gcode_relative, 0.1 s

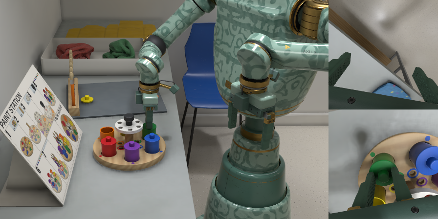R 411 -105 84, 1 -1 -100, 45 89 0, 29. L 410 370 272, 1 0 -100, 0 100 0, 110. Base. Camera 1136 1109 843, -49 -75 -45, -84 54 1

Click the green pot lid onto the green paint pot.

G4 P0
